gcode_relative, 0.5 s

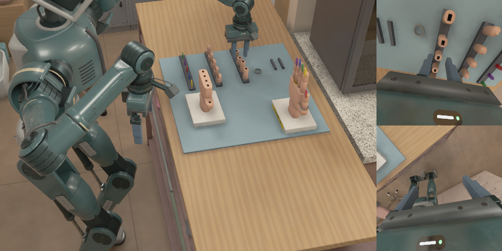R 353 -298 1219, 0 0 -100, 0 -100 0, 110. L 557 375 950, 0 0 -100, -94 -34 1, 32. Base. Camera 619 -1283 2215, -11 70 -70, 99 15 0

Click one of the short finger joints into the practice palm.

T2 G91 G1 X1.1 Y0.8 Z-26.6 A0.2 B-0.4 C0.0 S32.3
